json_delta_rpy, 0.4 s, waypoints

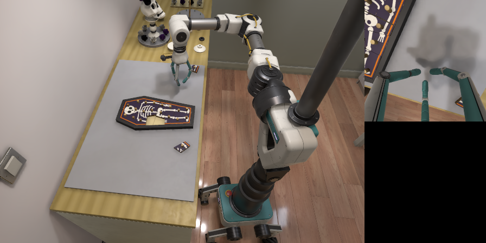R 353 -498 68, 1 0 -100, -36 -93 0, 26, tips 0 -19 199, 17 10 199, -17 10 199. Base. Camera 404 399 920, -4 -59 -80, -100 8 -1

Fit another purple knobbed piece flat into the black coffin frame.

{"arm": {"position": {"x": -89.3, "y": -145.6, "z": -4.2}, "rotation": {"roll": -0.3, "pitch": 0.4, "yaw": 22.2}, "grip": 0.14, "thumb": {"thumb_x": 0.0, "thumb_y": 0.5, "thumb_z": 0.0}, "index": {"index_x": 0.0, "index_y": 0.1, "index_z": -0.1}, "middle": {"middle_x": 0.5, "middle_y": 0.1, "middle_z": -0.1}}, "base": {"forward": -0.1, "left": 0.1, "turn_left": 0.0}}
